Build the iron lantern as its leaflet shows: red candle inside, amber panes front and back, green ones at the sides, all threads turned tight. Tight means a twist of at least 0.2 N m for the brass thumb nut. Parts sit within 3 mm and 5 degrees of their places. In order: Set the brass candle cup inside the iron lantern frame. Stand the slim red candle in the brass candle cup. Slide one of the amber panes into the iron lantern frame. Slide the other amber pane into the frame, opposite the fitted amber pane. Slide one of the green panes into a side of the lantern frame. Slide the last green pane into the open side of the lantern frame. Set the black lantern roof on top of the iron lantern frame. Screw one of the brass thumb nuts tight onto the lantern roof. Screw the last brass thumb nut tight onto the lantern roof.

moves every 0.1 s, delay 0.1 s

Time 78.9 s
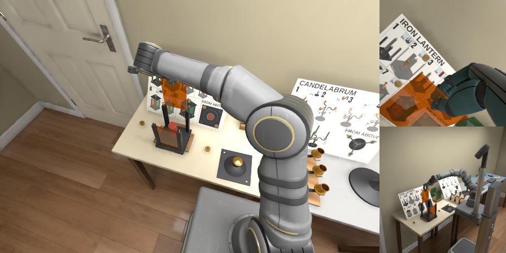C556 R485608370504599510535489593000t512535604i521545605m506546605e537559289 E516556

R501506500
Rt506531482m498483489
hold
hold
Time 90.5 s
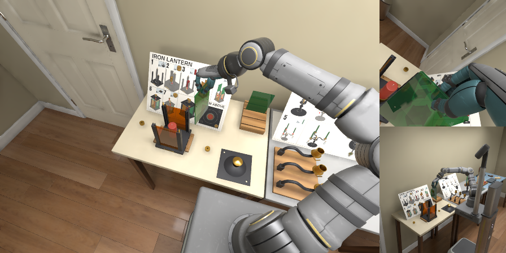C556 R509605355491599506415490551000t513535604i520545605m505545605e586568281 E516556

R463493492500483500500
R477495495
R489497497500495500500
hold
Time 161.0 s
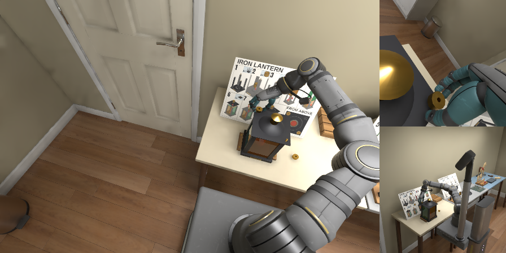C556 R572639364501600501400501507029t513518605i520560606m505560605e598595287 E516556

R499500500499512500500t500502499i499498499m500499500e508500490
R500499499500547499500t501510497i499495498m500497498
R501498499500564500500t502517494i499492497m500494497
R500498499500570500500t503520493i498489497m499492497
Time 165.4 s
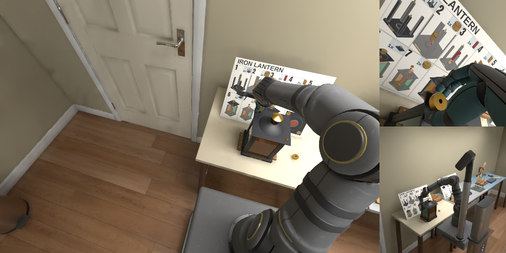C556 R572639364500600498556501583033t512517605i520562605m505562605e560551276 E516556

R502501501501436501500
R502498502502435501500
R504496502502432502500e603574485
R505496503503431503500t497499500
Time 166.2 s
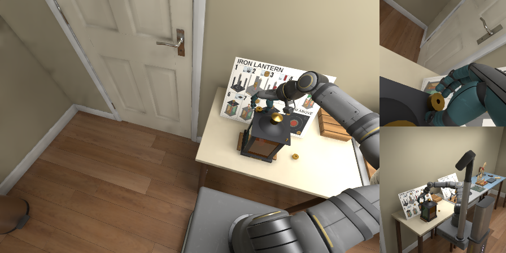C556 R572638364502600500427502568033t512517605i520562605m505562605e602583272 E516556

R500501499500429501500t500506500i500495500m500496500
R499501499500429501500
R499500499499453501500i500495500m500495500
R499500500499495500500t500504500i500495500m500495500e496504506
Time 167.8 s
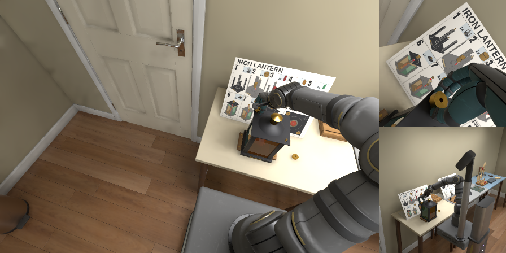C556 R572640364500600497518502598018t509525604i520555605m505555604e574554271 E516556

R500497502502569499500t504514496i499493498m500495498
R500497503502571498500t503515495i498491497m500494498
R500498503501572497500e491520540
R500498502500572498500t504516495
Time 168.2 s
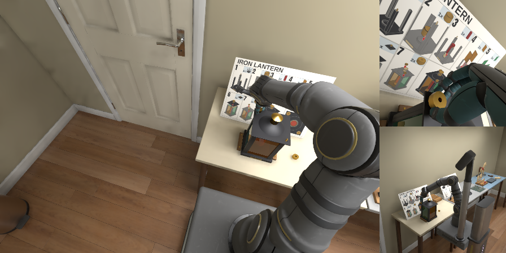C556 R572639364498600499581502558018t509525604i520555605m505555604e559552278 E516556

R500498502500572498500t505518494i499492498
R500498501499571499500
R500498501499571499500
R501498501499571499500t506517495
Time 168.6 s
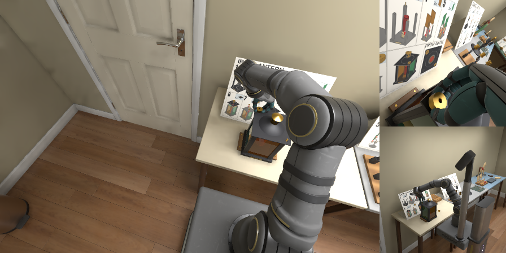C556 R572639364499600500598501482017t508525604i520555605m505555604e557561292 E516556

R500498501499567499500t504511497i499495499m500496499
R500498500499552500500t501503500i500499500m500499500
R500498500499534500500t500499500i500501500m500501500
R500499500499518500500t501498500i500501500
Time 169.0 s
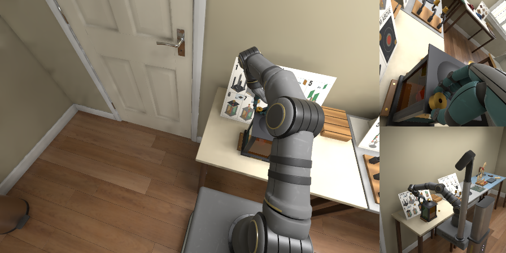C556 R572639364500600501564501423019t507524604i520555605m504556605e556576304 E516556

Rt501498500i500502500m500501500
Rt501498500i500503500m500502500
Rt502495500i500505500m500505500
Rt503495500m501505500
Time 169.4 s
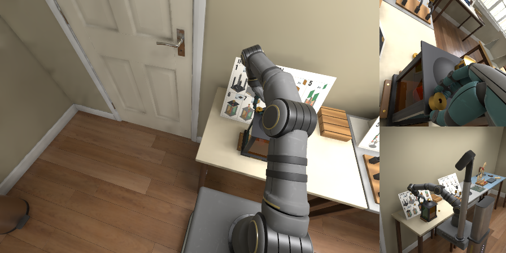C556 R572639364500600500555500417024t507521604i520558605m504558605e556580307 E516556

Rt504496500m501503500
R500499499500497500500e504498499
R501499499500490500500t502499500
R501498499500479500500
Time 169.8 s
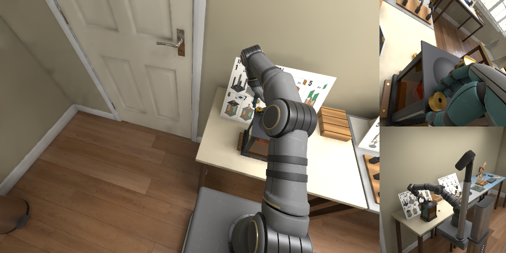C556 R572639364500600500557500418032t511517604i520561605m505562605e556580307 E516556

R501498500500461500500i500501500
R500498500500446501500
R500499500500436500500t501500500
R501499499500431500500
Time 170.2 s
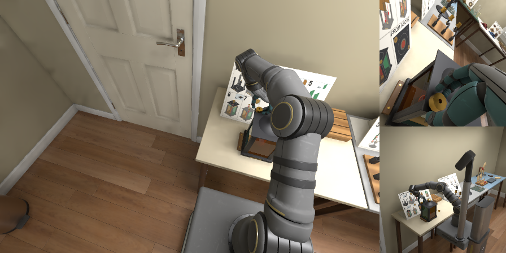C556 R572639364500600500581500442033t512517604i520562605m505562605e556572302 E516556

R500499499500430500500e505458453
R500500498500429500500
R499500498500430500500
R499501499500430500500
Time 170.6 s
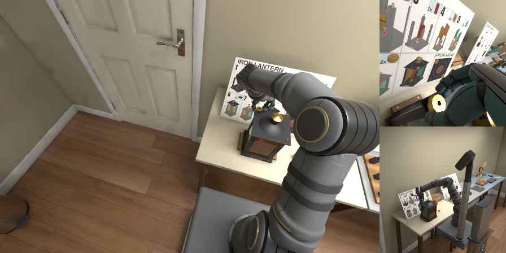C556 R572639364500600500599500516033t513517604i520562605m505562605e558558287 E516556

R499500499500431500500
R500501499500432500500
R500501499500434501500e532499476
R501501500500436501500
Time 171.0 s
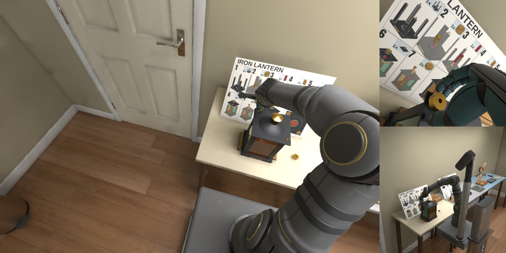C556 R572639364500600498559501581033t513517604i520562605m505562605e560551275 E516556

R502500502501436501500
R502496503502434501500e602556482
R503495503503432502500t498498501m500501500
R505494502503431503500t498502500i499498500m500499500
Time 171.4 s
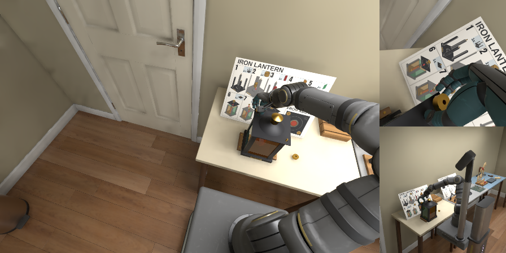C556 R571640364502600497480504598033t514517604i520563605m505562605e581558269 E516556

R505495502502430503500t499500500i500499500m500500501
R503498500501429502500
R501501500500429502500i500501500
R500501500500429501500t500500501i500499500m500498499
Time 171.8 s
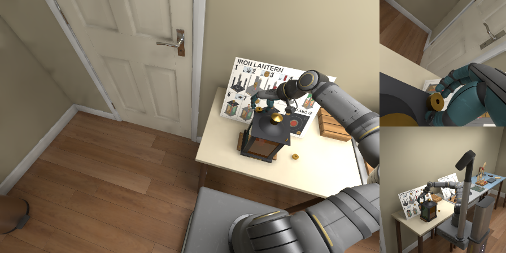C556 R572638364502600500417501555032t513517604i520561605m505562606e602584273 E516556

R500501500499429501500t500504500i500495500m500494499
R499500499499431501500
R499500499499464501500t500505500i500495500m500495500e475513534
R499499499500508500500t500504500i500496500m500497500
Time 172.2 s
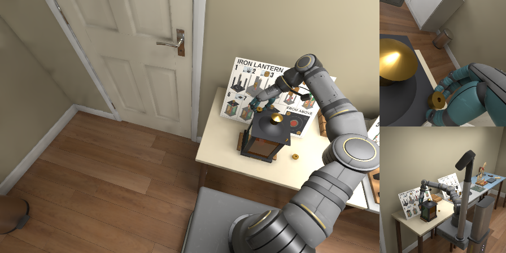C556 R572639364500600501401500489026t513519604i520558605m505557605e595595292 E516556

R501499499500545499500t500503500
R501499499500563499500t501508498i499496499m500497499e535477442
R500499500500570501500t502519494i498490497m499491497
R500499500500572501500t503524491i498487496m499488495
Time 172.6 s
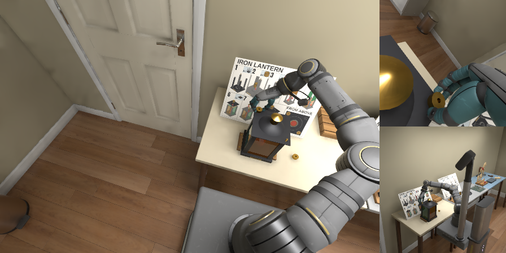C556 R572639364502600500403502523020t513523604i520556605m505555605e599593286 E516556

R499499500501572501500t502521492i498488496m499490495e495444451
R499500500501571501500t502521493m500490496
R499501500501571501500t501518494i498490497m500492497
R499502500501571501500t501516495i499492498m500493498
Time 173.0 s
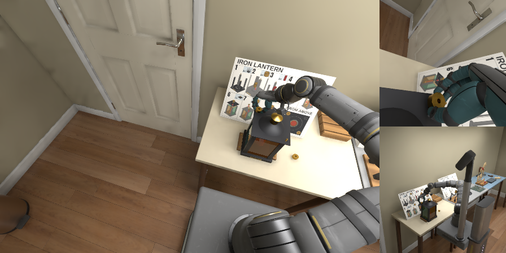C556 R572639364502600499449502586018t512524604i520554605m505553604e600577269 E516556

R499501499501568500500t502514496i499494498m500495498
R500499500501565500500t503512497i499495499
R501497500502564500500t505510498i499497500m501495499
R502497501502566500500t505511497i499496499m500493498e450492518
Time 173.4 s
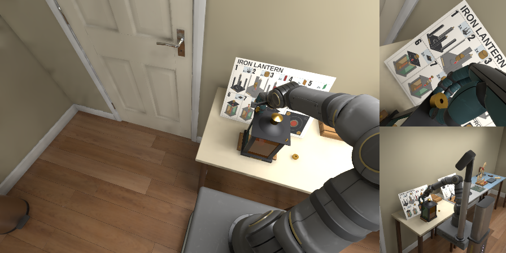C556 R572640364500600497522503598018t510524604i521554605m505555605e571553271 E516556

R501497501502569499500i499494498
R501498502502571498500t503510498
R501498502501571497500
R500498501500571498500
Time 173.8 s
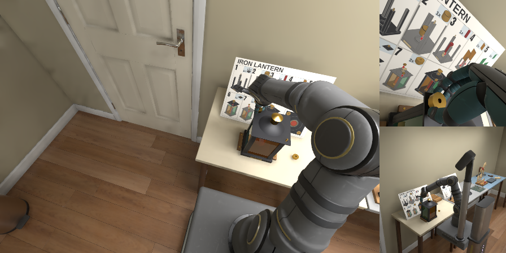C556 R572639364498600499583502555019t512523604i521554605m505554605e558552278 E516556

R500498501499572498500t503511497i499495499m500495498
R500499500499572499500t504511497i499497499e497540549
R499499500499572499500t505510498i499498500m501496499
R499499499499571500500t507509498
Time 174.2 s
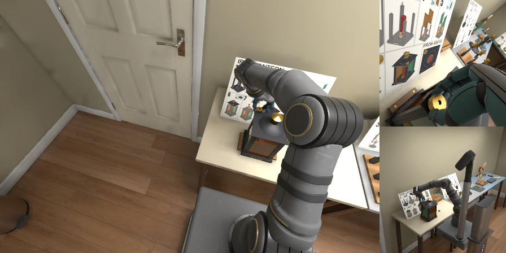C556 R572639364499600501598501479019t508522604i520553605m505554605e556561292 E516556

R499500499498564500500t503505499i500499500m500497499
R499500499498548500500t499500500m499499500
R498501499498531500500t497499500i500501500m499500499
Rt498498500i500502500m499500499
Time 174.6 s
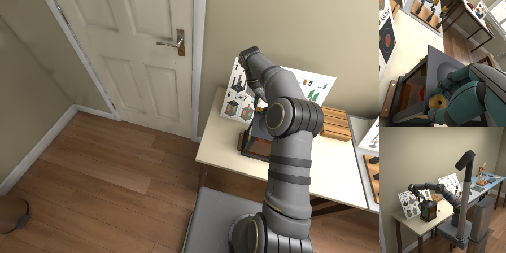C556 R572639364500600500567501426020t511522604i521553605m505556606e556576305 E516556

Rt499497500i500502500m500501499
R499500499500502500500t499496500i500502500m500502500
Rt501495500i500506500m500505500
Rt503497500i499507500
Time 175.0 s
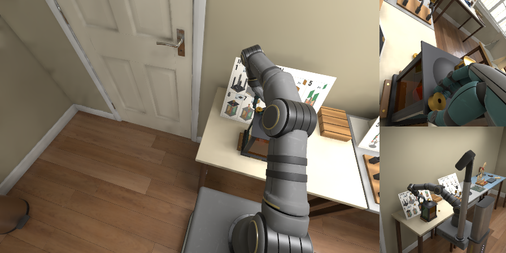C556 R572639364500600500556500417026t509519604i521557605m505558605e556580307 E516556

hold
R501499500500499500500i499502500
R501500500500493500500t501500500
R502500500500484500500t501500500
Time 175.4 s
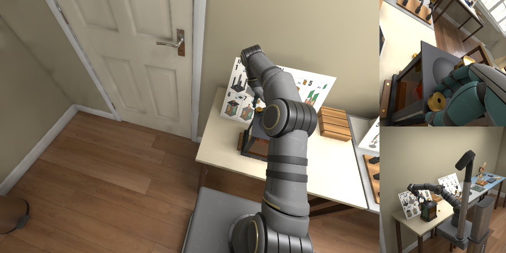C556 R572639364500600500557500418033t511517604i520563605m505562605e556580307 E516556

R501500500500466500500m501500500e501473483
R501499500500450500500
R501499500500437500500
R500499500500432500500
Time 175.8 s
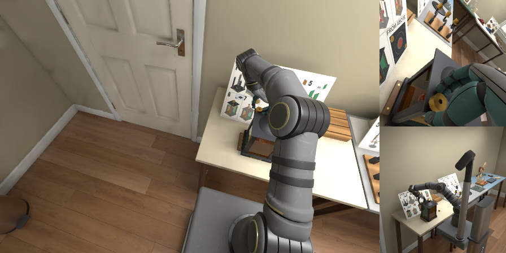C556 R572639364500600500584500445033t512517604i520563605m506562605e556573302 E516556

R500499499500430500500
R500499499500430500500
R500500498500430500500
R500500498500430500500
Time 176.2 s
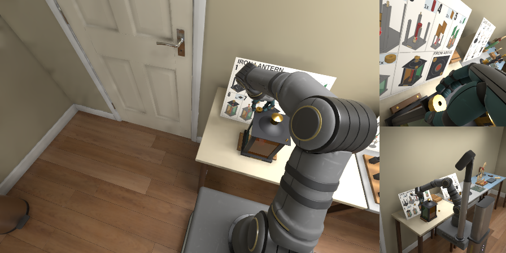C556 R572639364500600500598500520033t512517604i520563605m506562605e556558289 E516556

R499500499500430500500e511481461
R499500499499431501500
R500501499500434501500
R501501500500436501500
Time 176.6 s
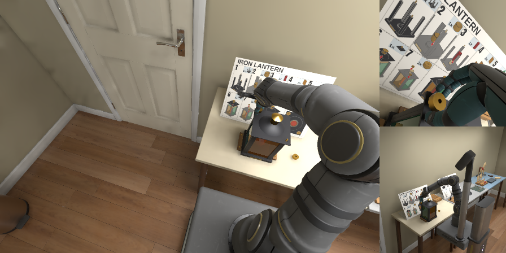C556 R572639364500600498555502584033t512517604i520563605m506562605e559551275 E516556

R501501502501437501500
R502498503502435501500e598549482
R504497503502433502500
R506496502503431503500
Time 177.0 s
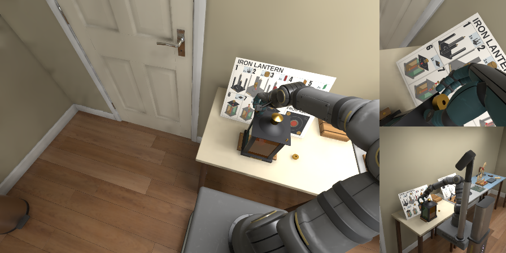C556 R571640364502600496485504599032t515517604i520563605m506562605e578556270 E516556

R505496502503430503500t497499500
R503497501502429503500
R502499500501429502500t500499500
R501500500500429501500
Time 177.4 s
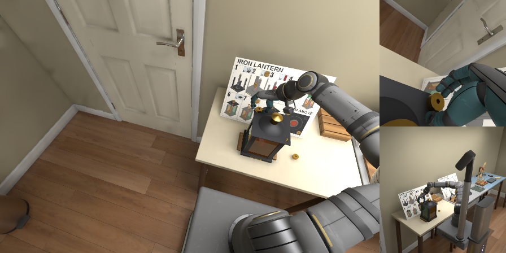C556 R572639364502600500420501560033t512516604i520563605m506562605e601582272 E516556

R500501500500429501500t501505500i500495500m500495500
R499501499499429501500
R499500499499453501500i500495500m500495500
R499500499499495500500t500504500i500495500m500496500e497504505
